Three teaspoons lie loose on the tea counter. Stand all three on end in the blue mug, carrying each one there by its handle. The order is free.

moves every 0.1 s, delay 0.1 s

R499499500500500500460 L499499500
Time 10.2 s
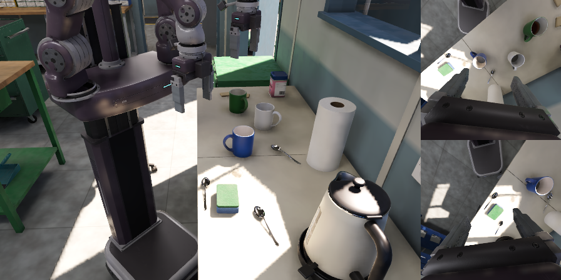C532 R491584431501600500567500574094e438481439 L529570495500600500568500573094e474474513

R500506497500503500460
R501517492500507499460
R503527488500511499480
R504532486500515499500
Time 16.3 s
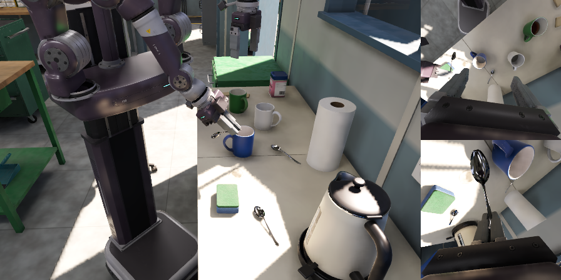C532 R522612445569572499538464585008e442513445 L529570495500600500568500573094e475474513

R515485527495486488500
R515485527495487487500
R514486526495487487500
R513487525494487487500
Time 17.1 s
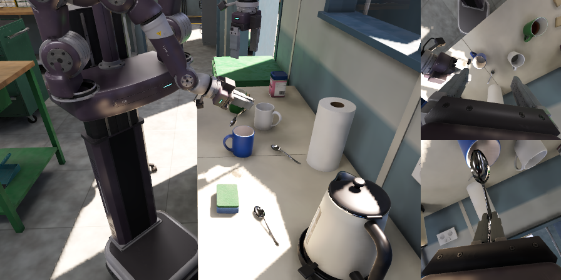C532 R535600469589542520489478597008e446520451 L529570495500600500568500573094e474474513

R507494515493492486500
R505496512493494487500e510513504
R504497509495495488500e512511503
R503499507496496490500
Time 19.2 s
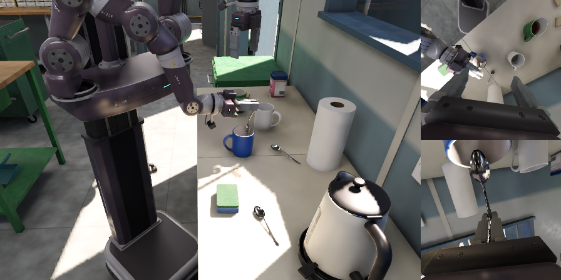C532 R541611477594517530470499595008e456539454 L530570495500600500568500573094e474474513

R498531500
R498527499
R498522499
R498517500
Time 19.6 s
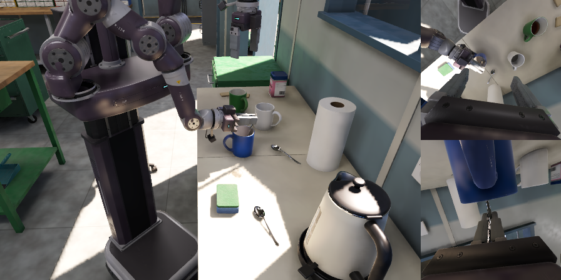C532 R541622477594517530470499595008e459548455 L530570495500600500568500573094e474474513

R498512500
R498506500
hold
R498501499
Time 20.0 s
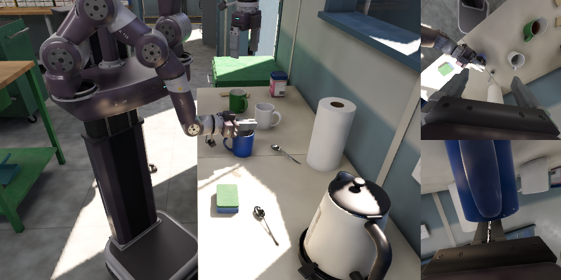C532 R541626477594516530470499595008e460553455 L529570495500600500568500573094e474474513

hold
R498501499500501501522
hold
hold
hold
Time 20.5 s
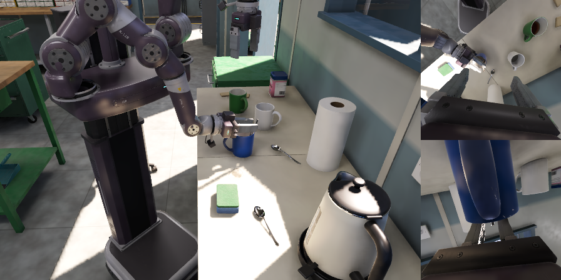C532 R540627477594517529471498596030e460553455 L530570495500600500568500573094e475474513

R498497498
R495487492500501501500
R492477485501503503500
R493477479503506507500
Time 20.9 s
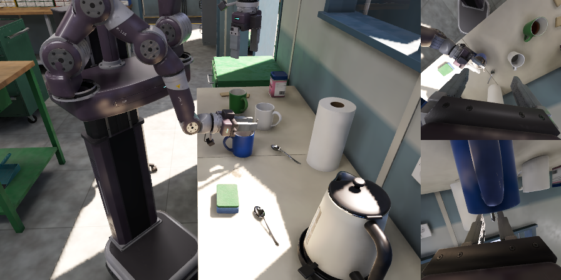C532 R539623475594519528472498596030e459551454 L530570495500600500568500573094e474474513

R496484474505509511500
R499490470506511513500
R500494469506513513506
R501497467505514512500
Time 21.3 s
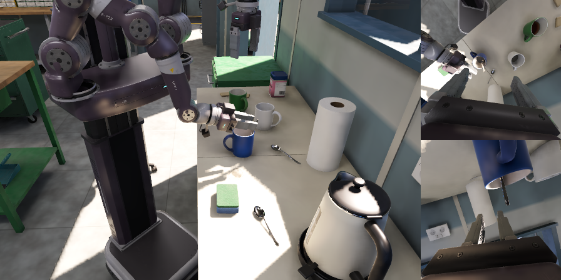C532 R538617462593534515489486598030e456535450 L529570495500600500568500573094e475474513

R501498465505514512500
R501500463506513512500
R502500462507513511500
R502502461507514511500
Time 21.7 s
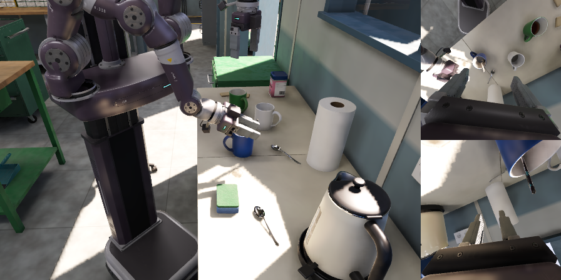C532 R539617446587549501511477597036e456528445 L529570495500600500568500573094e475474513

R502503461507514511500
R501504461508513511500
R501505460508514510500
R502506460507514510500
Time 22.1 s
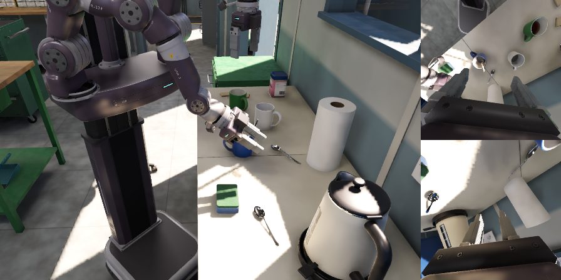C532 R540620429577563491535470589036e457526439 L530570495500600500568500573094e475474513

R502506461507514510500
R501507462508514510500
R500508462508514509500
R500509463508514509500
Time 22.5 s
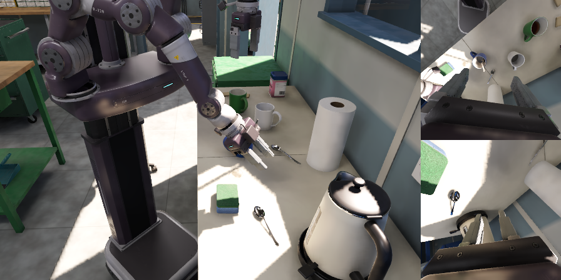C532 R542623415566573485554467578036e460526433 L530570495500600500568500573094e474474513

R501510463508514509500
R500510463508514509500e518504479 Le500500501
R499511465508513509500e518505478
R498512468507513510500e514512481
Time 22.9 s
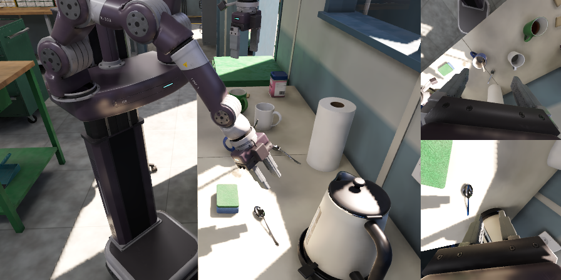C532 R543627399552584483573467560036e465529425 L530570495500600500568500573094e474474513

R498512470506514510500e512518484
R498512474503513510500
R498511479501512510500
R498510483499510509500
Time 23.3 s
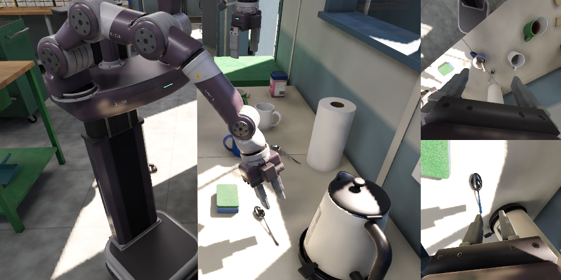C532 R542634386533593481589477540036e472538418 L529570495500600500568500573094e474474513

R497511486498509508500
R497513490499507507500
R498514493501505505500
R499508497
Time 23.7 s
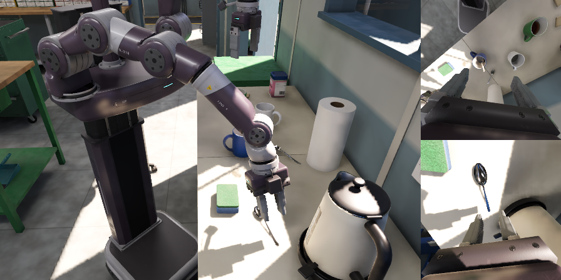C532 R542639382521595477594487531036e474546417 L530570495500600500568500573094e474474513

R499502499
hold
R498499501500500500500
hold
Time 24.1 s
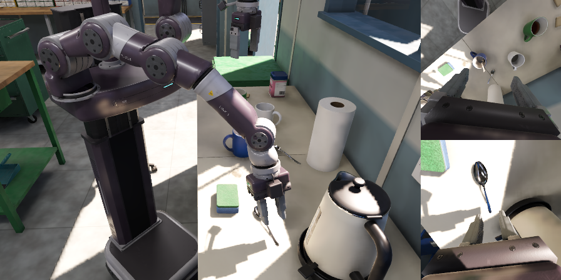C532 R542640381520595478595487530036e475549416 L529570495500600500568500573094e474474513

R499499500
R500500499500500500490
R501508494
R502517490
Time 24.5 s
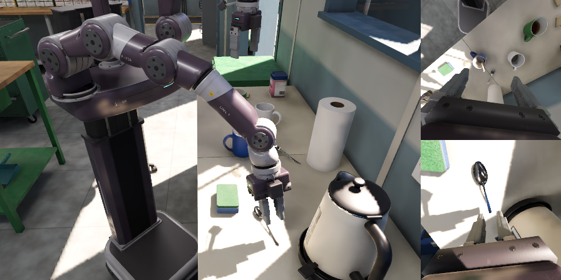C532 R542641381519596478595488530026e475550416 L530570495500600500568500573094e474474513

R502522490
R501522493
R500520496
R499517498499500499500
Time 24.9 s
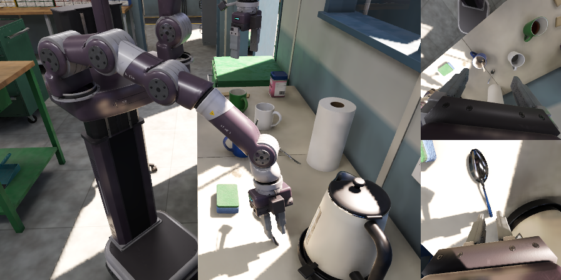C532 R543651377519596478595488530026e476561414 L530570495500600500568500573094e474474513

R499513500
R499509500
R499505500
R499505500500500500473
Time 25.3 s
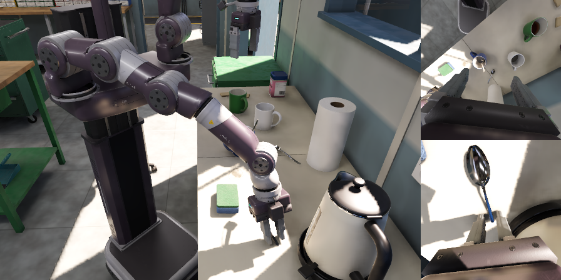C532 R543655377520595477595488530027e475569414 L529570495500600500568500573094e474474513

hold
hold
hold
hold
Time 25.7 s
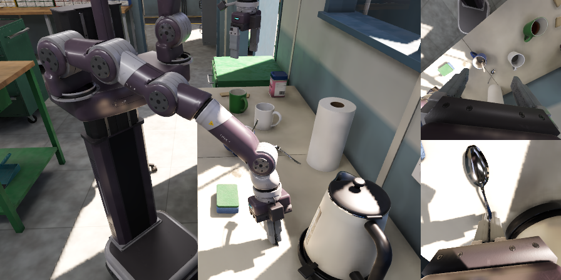C532 R543655376519595477595488530007e475569414 L529570495500600500568500573094e475474513

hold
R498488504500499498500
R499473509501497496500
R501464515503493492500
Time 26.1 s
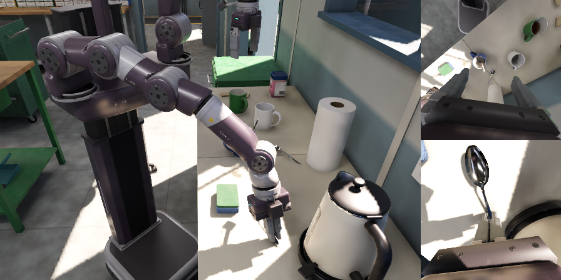C532 R544650378523595477594485532008e475560414 L530570495500600500568500573094e475474513

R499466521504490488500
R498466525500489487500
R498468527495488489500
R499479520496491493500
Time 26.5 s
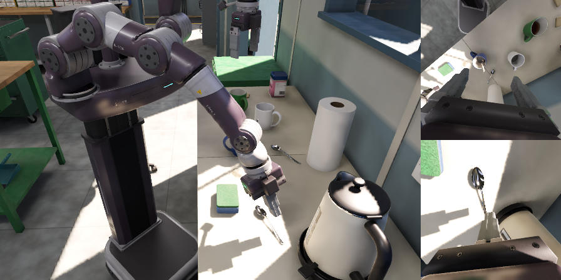C532 R544638386540590482585471544000e472544416 L529570495500600500568500573094e474474513

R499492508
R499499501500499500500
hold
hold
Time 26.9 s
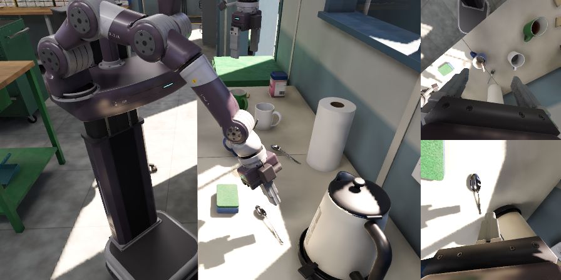C532 R544635390545588482581469550000e470537419 L530570495500600500568500573094e475474513

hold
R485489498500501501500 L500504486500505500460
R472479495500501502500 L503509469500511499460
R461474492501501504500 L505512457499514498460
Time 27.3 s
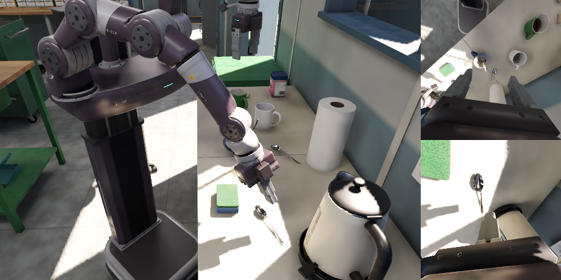C532 R538630389543588482582470549000e467531419 L530572489500600501574499568054e478474511

R455473492501502507540 L506514451498514498482
R450472492501502508540 L506516447497513498500
R449473492501502508540 L506517447497511497500
R448475493502502508540 L507517448497510497500
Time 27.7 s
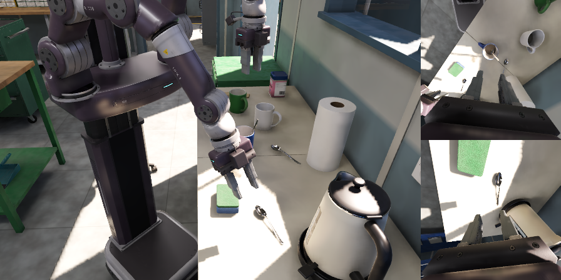C532 R519619385535592482585477547052e456515418 L533579467503600498585498553036e488478501

R447476493502503507540 L507517448496509498500
R446477493503504507514 L507518447496508498500
R446479494503504508500 L507518448496507497500
R445482495503505508500 L506519448496505498500
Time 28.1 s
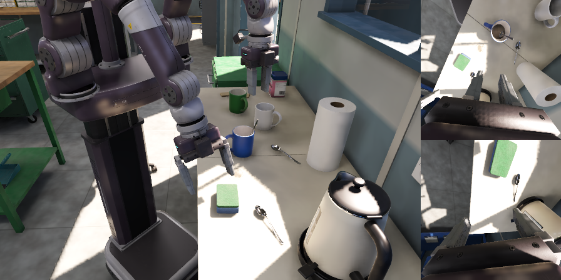C532 R499610383526595483589483543094e446506418 L536586447505600495590498543036e495482490

R445484495503506507500 L506519449496504498500
R446486496504506507500 L507520449496504498500
R449488497504506507500 L507521449495504498500
R454491498504506506500 L507522449495503498500
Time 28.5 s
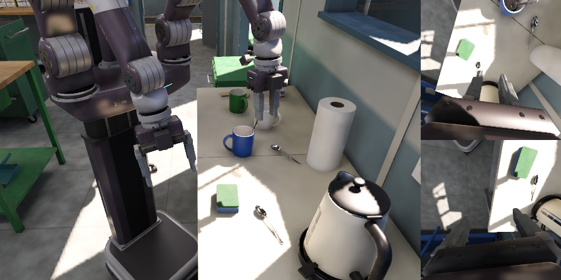C532 R475603380515598487594490534094e432496420 L539596423507599489593498537036e502495472

R459494499503506505500 L507523449495502498500
R467497499502505504500 L507523450495501498500
R473498500501505503500 L507524451495501499500
R484499501 L506526454495500499500
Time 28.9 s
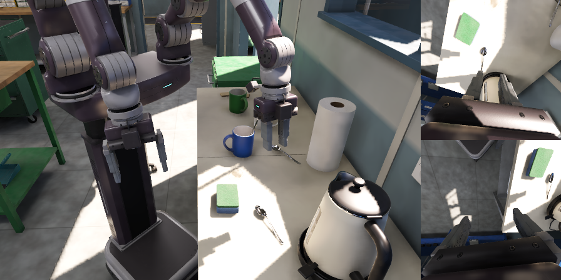C532 R461602379510599489596493527094e426493421 L542605404508598485594498535036e505506462

R494499501 L506526458494499498500
L505525465494499498500
L505524473494498499500
L503523481495498499500
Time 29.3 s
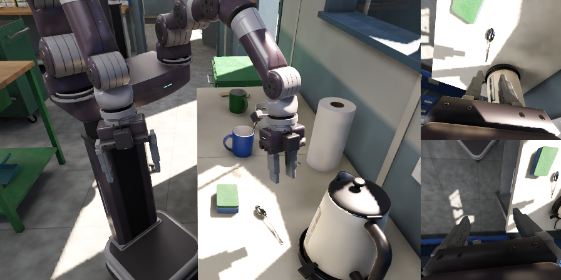C532 R459602379509599489597494525094e424492421 L544617386510597478593499537036e508526451

L501520488496498499500
L500512495
hold
hold
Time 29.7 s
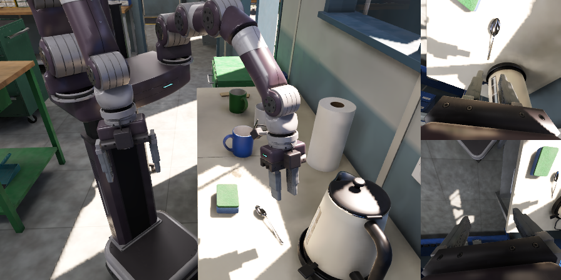C532 R459602379509599489597494525094e424492421 L545623382511596475592500539036e509532449

hold
L500499501
hold
R500499502
R500499503
hold
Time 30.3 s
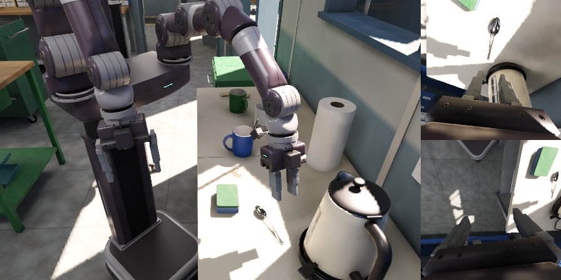C532 R459602379509599489597494525094e424492421 L545623382511596474592500539036e509532449

hold
R500499501
R500500501
R500504501e500507500 L500504501e501506499
R500512501e500514499 L500512501e501514499
